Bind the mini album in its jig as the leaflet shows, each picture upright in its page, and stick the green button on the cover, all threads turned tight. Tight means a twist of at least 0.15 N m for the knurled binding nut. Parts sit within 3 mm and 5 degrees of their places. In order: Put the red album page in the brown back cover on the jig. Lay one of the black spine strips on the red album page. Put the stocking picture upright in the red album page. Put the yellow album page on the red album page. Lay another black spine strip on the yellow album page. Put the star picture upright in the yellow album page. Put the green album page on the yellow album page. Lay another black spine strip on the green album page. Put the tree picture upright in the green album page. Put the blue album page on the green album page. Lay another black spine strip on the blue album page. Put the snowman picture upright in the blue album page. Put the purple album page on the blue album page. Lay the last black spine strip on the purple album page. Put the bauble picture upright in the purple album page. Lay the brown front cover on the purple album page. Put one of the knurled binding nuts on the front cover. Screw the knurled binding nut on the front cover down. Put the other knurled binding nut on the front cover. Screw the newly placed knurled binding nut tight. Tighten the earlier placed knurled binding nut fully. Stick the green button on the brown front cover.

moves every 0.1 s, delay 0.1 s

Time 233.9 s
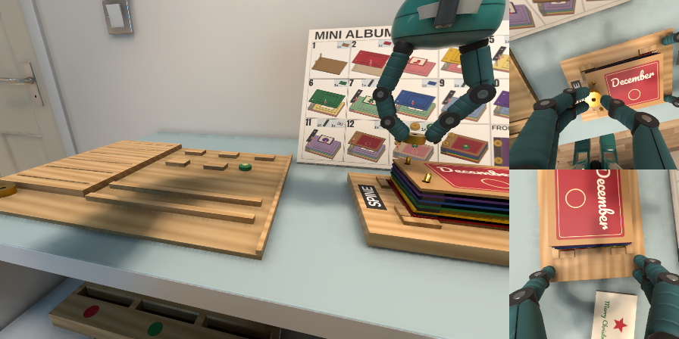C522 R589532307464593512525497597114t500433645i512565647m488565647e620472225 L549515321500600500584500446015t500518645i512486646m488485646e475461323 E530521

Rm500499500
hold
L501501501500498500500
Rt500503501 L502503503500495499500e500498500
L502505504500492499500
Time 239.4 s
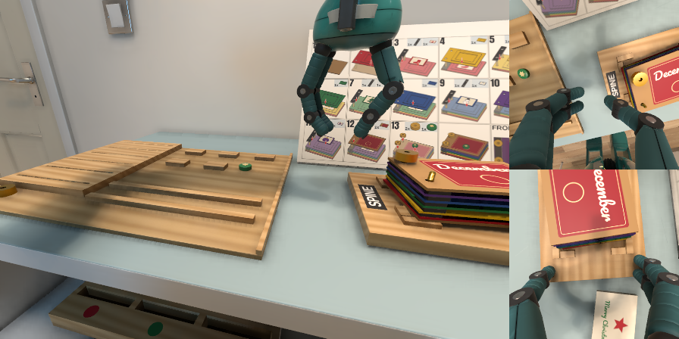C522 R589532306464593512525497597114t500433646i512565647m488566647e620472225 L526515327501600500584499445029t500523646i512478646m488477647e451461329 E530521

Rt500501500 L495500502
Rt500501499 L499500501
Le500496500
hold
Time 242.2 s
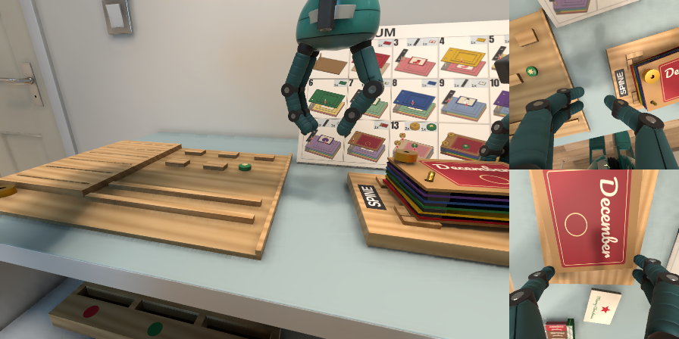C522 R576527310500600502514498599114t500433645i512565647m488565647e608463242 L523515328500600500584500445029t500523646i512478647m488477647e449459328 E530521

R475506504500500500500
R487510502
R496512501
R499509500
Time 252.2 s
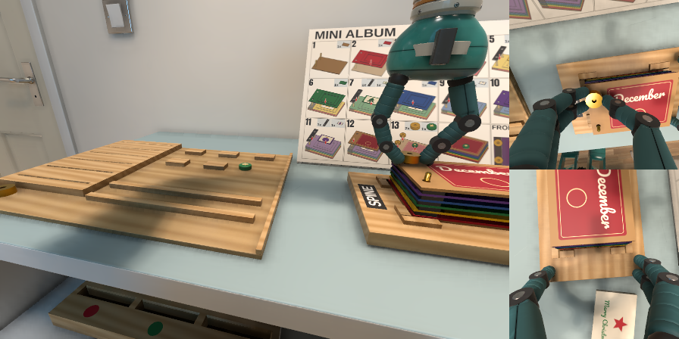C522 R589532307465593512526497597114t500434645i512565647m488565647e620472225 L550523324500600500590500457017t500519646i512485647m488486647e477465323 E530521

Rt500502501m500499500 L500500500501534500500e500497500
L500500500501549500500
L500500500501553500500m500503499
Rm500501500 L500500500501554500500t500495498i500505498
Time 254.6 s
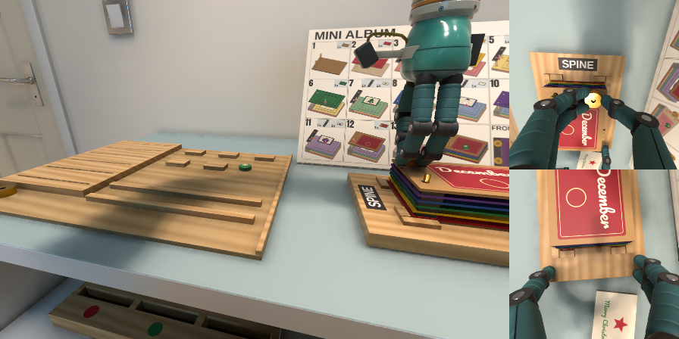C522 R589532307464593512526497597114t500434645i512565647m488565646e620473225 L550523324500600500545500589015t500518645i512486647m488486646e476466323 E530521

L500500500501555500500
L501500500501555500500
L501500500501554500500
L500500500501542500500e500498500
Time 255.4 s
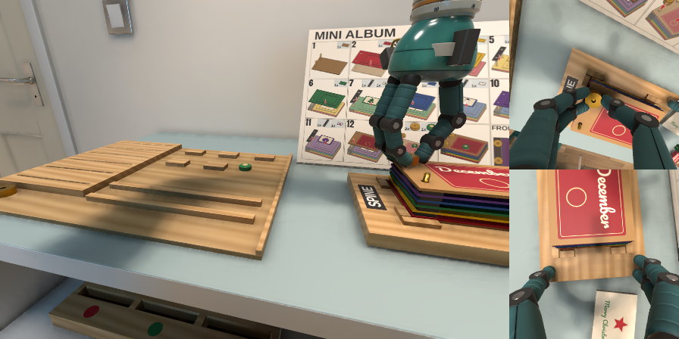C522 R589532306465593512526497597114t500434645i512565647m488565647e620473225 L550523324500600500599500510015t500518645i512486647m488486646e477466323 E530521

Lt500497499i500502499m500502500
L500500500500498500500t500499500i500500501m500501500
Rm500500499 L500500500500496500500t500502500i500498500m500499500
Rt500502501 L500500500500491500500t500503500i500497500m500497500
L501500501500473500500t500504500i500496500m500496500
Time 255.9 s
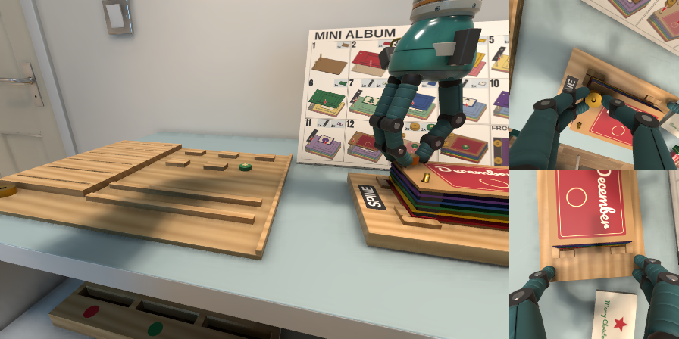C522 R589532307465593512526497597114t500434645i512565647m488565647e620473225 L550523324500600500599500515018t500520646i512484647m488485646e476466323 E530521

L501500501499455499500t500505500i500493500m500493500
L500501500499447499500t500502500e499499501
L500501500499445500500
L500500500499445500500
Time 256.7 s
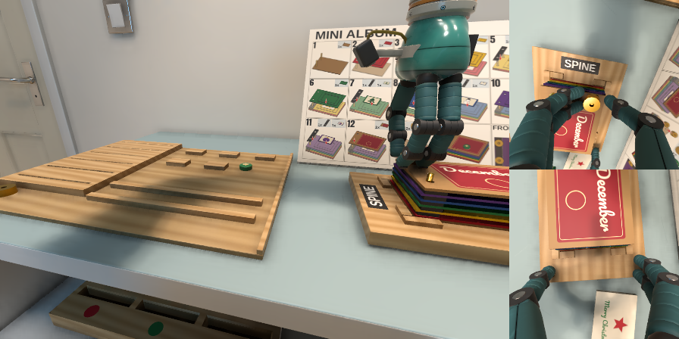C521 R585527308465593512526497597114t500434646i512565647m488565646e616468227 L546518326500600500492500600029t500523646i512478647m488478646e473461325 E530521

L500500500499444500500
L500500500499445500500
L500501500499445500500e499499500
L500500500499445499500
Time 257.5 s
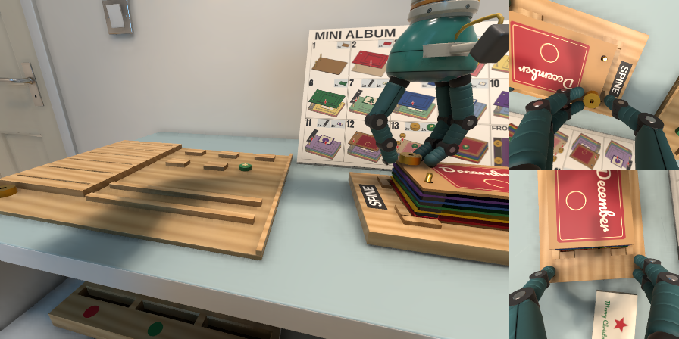C522 R589532307464593512526497597114t500434646i512565647m488565646e620473225 L550523324500600500402500483029t500523646i512478647m488478646e476466323 E530521

L500500500499444500500
Rm500500501 L500500500499445500500e500498500
L500500500499445500500
L501501500499445500500
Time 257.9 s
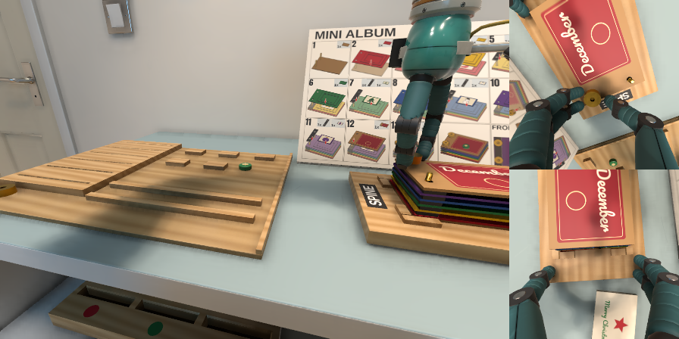C522 R589532307464593512526497597114t500434646i512565647m488566647e620472225 L550523324500600500447500415029t500523646i512478647m488478646e476465323 E530521

Rm500499500 L501501500499445500500
Rt500503500 L501501501499445500500e499498500
L501500501499445499500
L500500501499445500500
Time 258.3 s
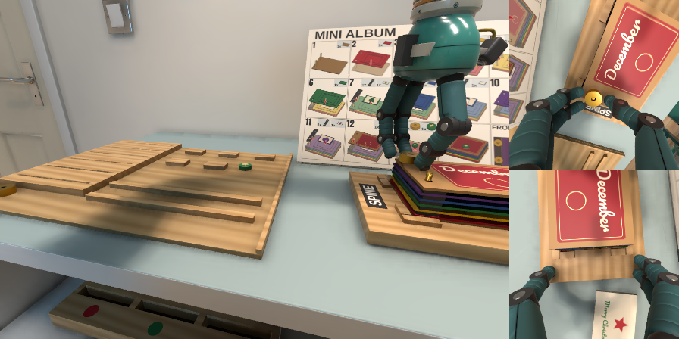C522 R589532307464593512526497597114t500434645i512565647m488566647e620473225 L550523324500600500527500404029t500523646i512478647m488478646e476465323 E530521

L500500500499445500500
L501501500499445500500e500497499
Rt500504501 L501501500499449500500
Rm500498500 L501500501500468500500
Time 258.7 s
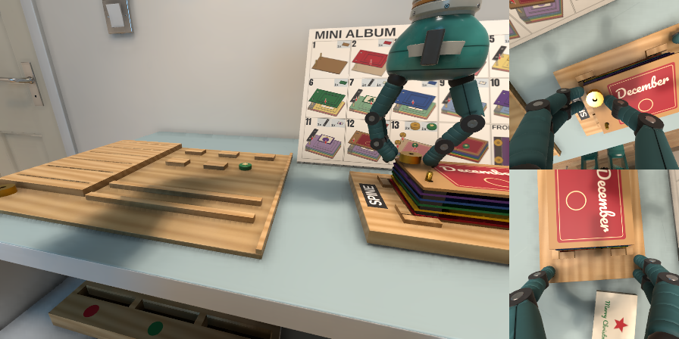C522 R589532307465593512526497596114t500434645i512565647m488566647e620472225 L550523324500600500589500455029t500523646i512478647m488478646e476464323 E530521

Rm500499500 L500501500500488500500
hold
Rt500504502
Lt500495500i500504500m500504500
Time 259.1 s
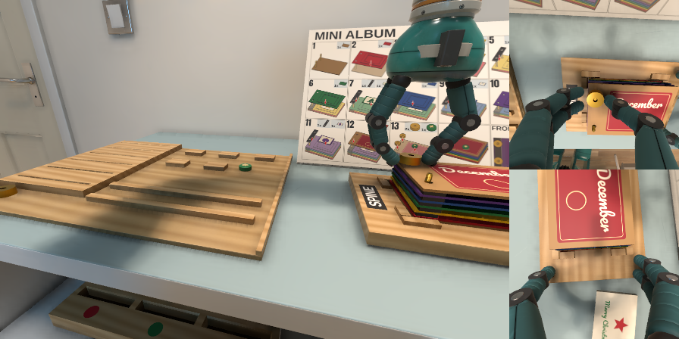C522 R589532306464593512526497596114t500434645i512565647m488565646e620473225 L550524324500600500596500473029t500523646i512478647m488478646e476465323 E530521

Lt500494500i500505500
Lt500497500i500505500m500505500
Lt500501499i500505500m500505500
Li500505500m500505500
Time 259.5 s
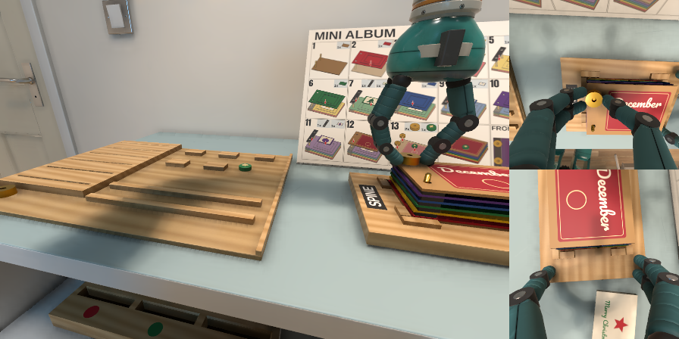C522 R589532306464593512526497597114t500434646i512565647m488565646e620473225 L551523324500600500596500473021t500520646i512483647m488483646e476465323 E530521

Li500505500m500505500
Li500501500m500505500
Lm500505500
Lt500499500i500502499m500501500
Lt500495499i500505499m500503499
L501500500500504500500m500503498
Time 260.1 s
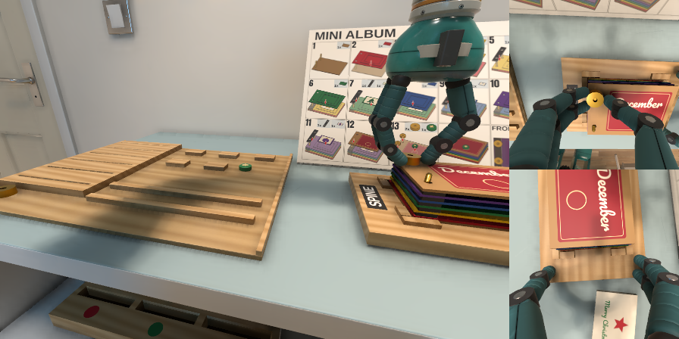C522 R589532306464593512526497597114t500434646i512565647m488565646e620473225 L550524324500600500596500473019t500522645i512485647m488487647e476465323 E530521

Rt500504501 L501500500500523500500t500496499
L501500500501544500500
Rt500504500m500500501 L501500500501553500500i500505498
L501501500501555500500t500497499e501499500
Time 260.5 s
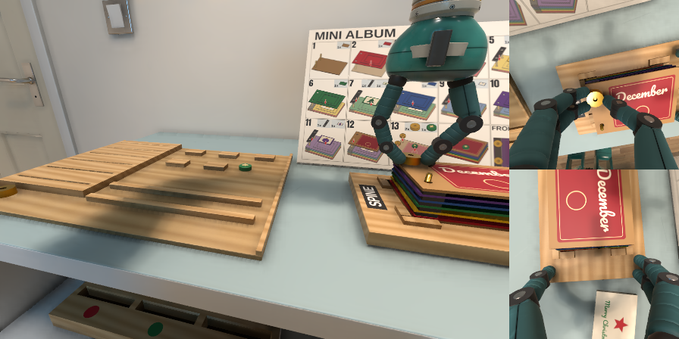C522 R589532306464593512526497597114t500434646i512565647m488565646e620473225 L551523324500600500575500434015t500520645i512486647m488489646e476466323 E530521

L501501499501556500500
L500501499501556500500i500506498
L500501499501555501500t500497499i500507498m500503499
Rm500499500 L501500500501555501500e501499500
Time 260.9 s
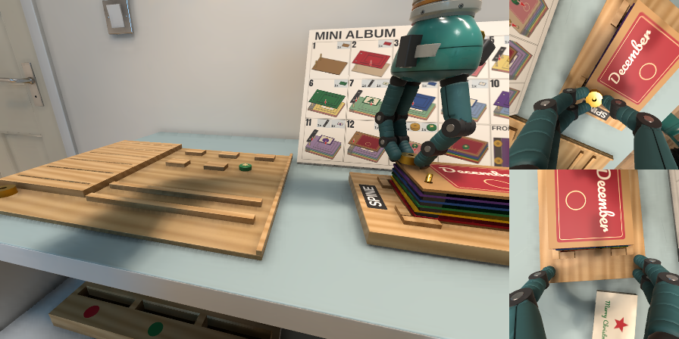C522 R589532306465593513526497596114t500434645i512565647m488565647e620473225 L550523324501600500501500400016t500519645i512485647m488488646e476466323 E530521

L501500499500556500500
L500501499500556500500t500497499
Rt500504502m500499500 L500501499501556500500m500504499e500499500
L500501499501555501500
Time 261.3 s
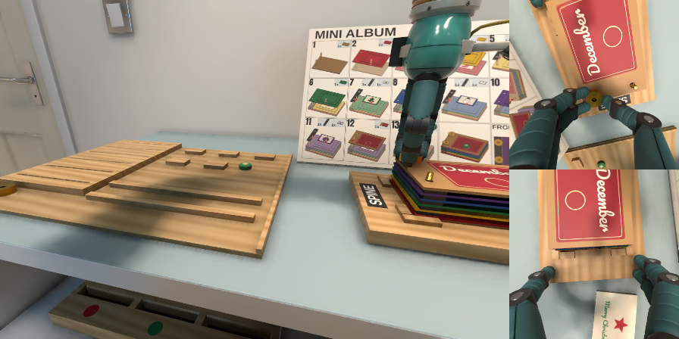C522 R589532306465593513526497596114t500434645i512565647m488565647e620472225 L551523324501600500434500425015t500519645i512485647m488488646e476466323 E530521

L500500499501555501500
L499501499501556501500
L499501499501556500500e499499500
L499501499500555501500
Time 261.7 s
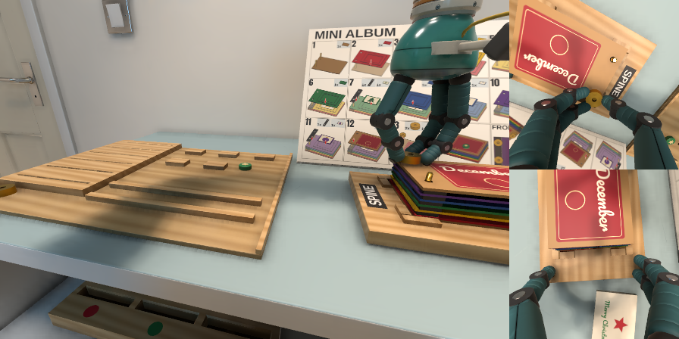C522 R589532307464593512526497597114t500434646i512565647m488565647e620472225 L551523324500600501400500498015t500519645i512485647m488488646e476466323 E530521

L499500499501555501500
L499501500501555501500
L499501500501556501500
L499501500501556501500e500499501
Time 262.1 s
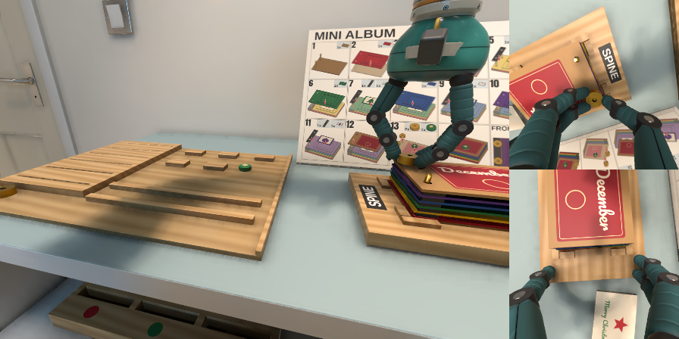C522 R589532307464593512526497597114t500434646i512565647m488565647e619473225 L551523324500600500439500580015t500519645i512486647m488489646e476467323 E530521

Rt500505501 L499501500501555501500
L499500501501555501500
L500500501501555500500t500497500
Rm500499500 L500500501501555500500t500497499e499498500
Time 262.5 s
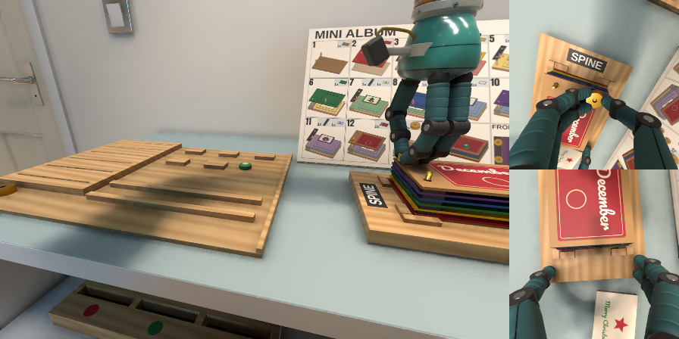C522 R589531307464593512526497597113t500434646i512565647m488565647e620472225 L551523324500600500508500600012t500518644i512489646m488490646e477466323 E530521

L500500500501556500500t500496499
L501500500501556500500
L501500500501555500500
L501500500501551500500e501498499
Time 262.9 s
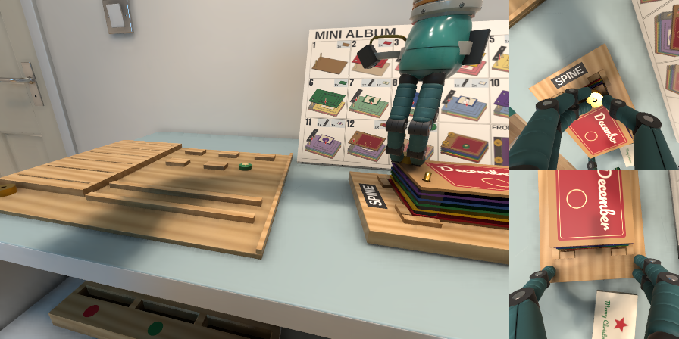C522 R589532306464593512526497597113t500434646i512565647m488565647e620472225 L551523324500600500585499552014t500520645i512488647m488489646e476467323 E530521

L501501500500532501500
Rt500504500 L501500500500512500500t500496499i500504499
Lt500497499i500503499m500502499
L500500500500500500500
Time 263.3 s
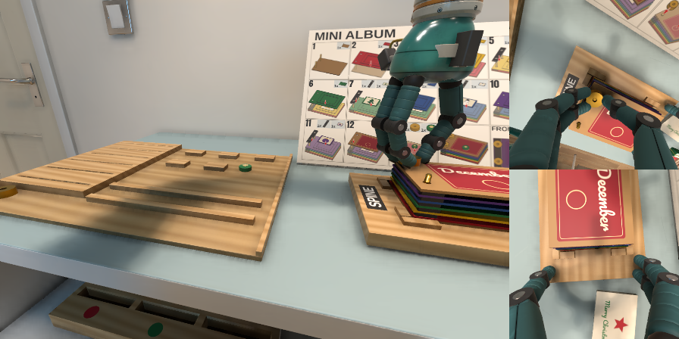C522 R589532306464593512526497597113t500434645i512565647m488565646e620473225 L551524324500600500599500515015t500520645i512487647m488489646e476466323 E530521

Rt500504501 Lt500497499i500503499m500502500
L501501500500499500500t500499500i500501500m500501500
L501501500500498500500t500501500i500499500m500499500
L500501500500496500500t500502500i500498500m500498500
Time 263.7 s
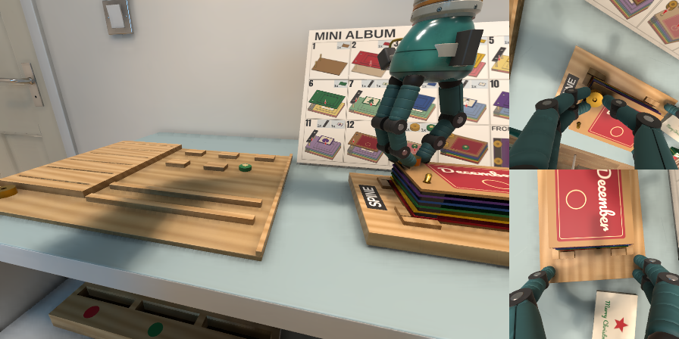C522 R589532306465593513526497596114t500434645i512565647m488565646e620473225 L551524324500600500599500517016t500521646i512486647m488488646e477466323 E530521

Rt500504502 L500501500500491500500t500503500i500497500m500496500
L500500501499474500500t500504500i500496500m500495500
L500500501499456500500t500504500i500491499m500491500
L500500501499447500500t500501500i500493499e500498501
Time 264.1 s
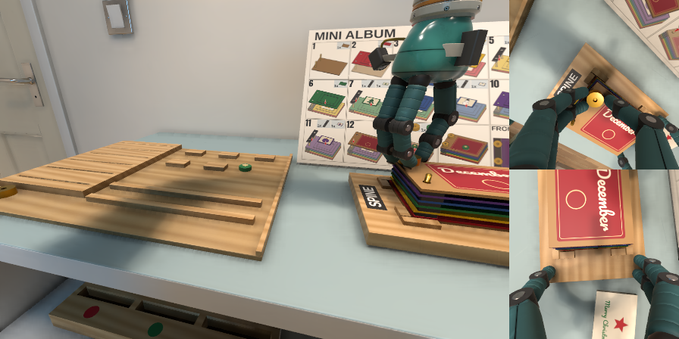C522 R589532306464593512526497596113t500434646i512565647m488565646e620473225 L551524324500600500585500552026t500525646i512482647m488483646e476467323 E530521

L501501500499445500500t500499500
L500500501499445500500i500499500
L500500501499445500500
L500501500499445500500e500498500
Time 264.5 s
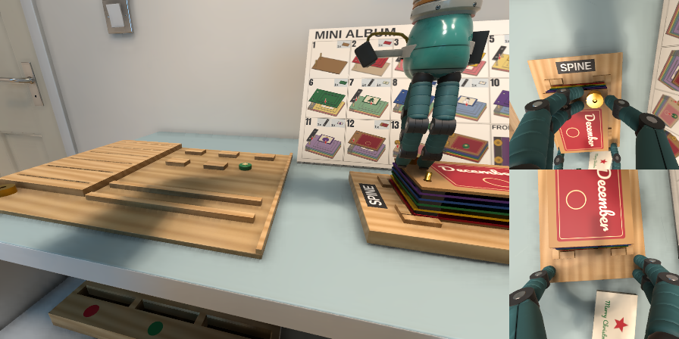C522 R589532307464593512526497597113t500434646i512565647m488565646e620472225 L551523324500600500519500598030t500524646i512477646m488478646e476466323 E530521

L500501500499446500500
L500500500499446500500
L500501500499445500500
L500500500499445500500e500498500
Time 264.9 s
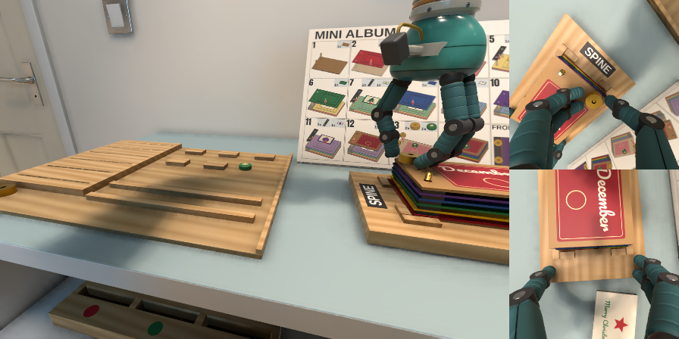C522 R589532307464593512526497597113t500434646i512565647m488565646e620472225 L551523324500600500449500586029t500524646i512478646m488478646e476466323 E530521

L500500500499445500500
L500500500499445500500
L500501500499445500500e500499500
L501501500499445500500
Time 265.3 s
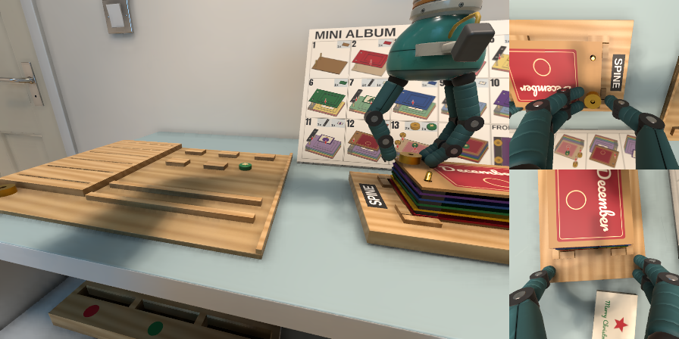C522 R589532307464593512526497597113t500434646i512565647m488565646e620472225 L550523324500600500401500510029t500524646i512478646m488478646e476466323 E530521

L501500500499446500500
Rt500503500 L500501500499446500500
L500500500499445499500e499498500
L501500500499445499500
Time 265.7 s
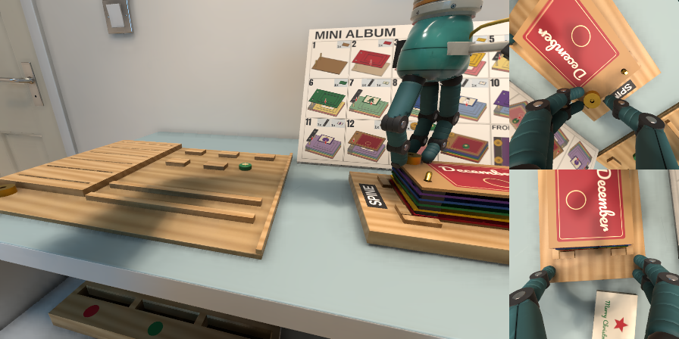C522 R589532307464593512526497597113t500434645i512565647m488565646e620473225 L550523324500600500418500442029t500524646i512478646m488478646e477466323 E530521

L501500501499445500500
L503501498499445499500e502499500
L506500496499445499500t500497499
L504500499499445499500t500499500
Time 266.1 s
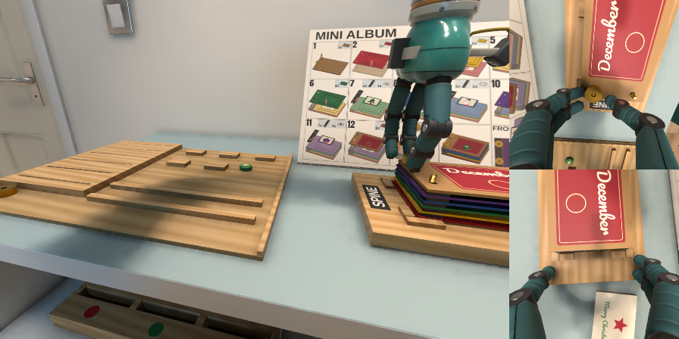C521 R585527308465593512526497597113t500434645i512565647m488565646e616468227 L547519326500600500488500401030t500524646i512478646m488478646e472461324 E530521

Rt500503501 L501501501499445500500
L500501501499445500500e500498500
Rt500503502 L501500500499445500500
L501500501499445500500
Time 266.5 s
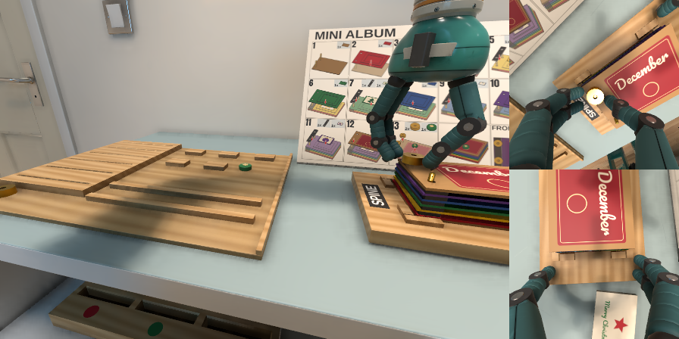C522 R589532307464593512526497596113t500434645i512565647m488565646e620473225 L551523324500600500572500431029t500524646i512478646m488478646e477465323 E530521

L501501501499449500500
L500501501500468500500
hold
Rt500502500
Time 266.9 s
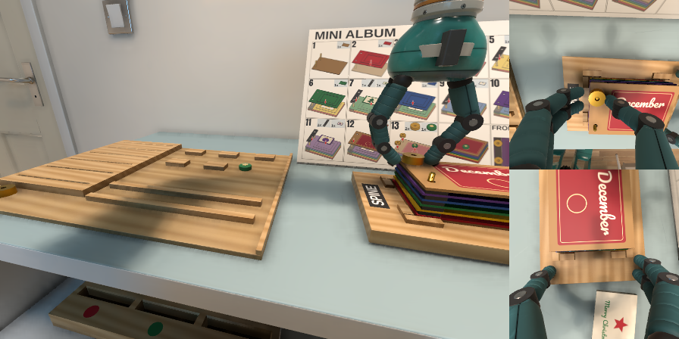C522 R589532307464593512526497596113t500435646i512565647m488565647e620473225 L551523324500600500596500473029t500524646i512478646m488478646e477466323 E530521

hold
hold
L501500500e501496500
L502500500
L503500501
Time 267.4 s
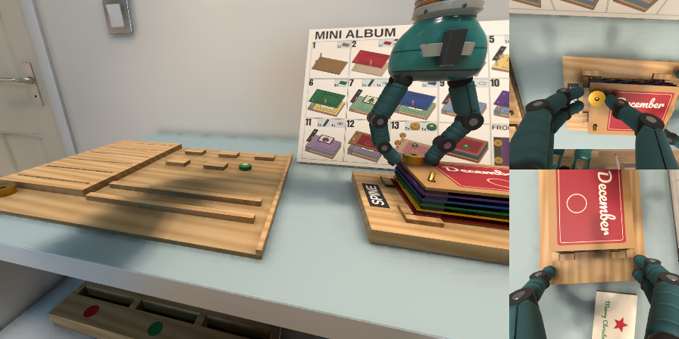C522 R589532307464593512526497596113t500434645i512565647m488565646e620473225 L551523324500600500596500473029t500524646i512478646m488478646e477465323 E530521

L504499500t500499499
Rm500501500
Rt500502501 L501500500
Lt500501500
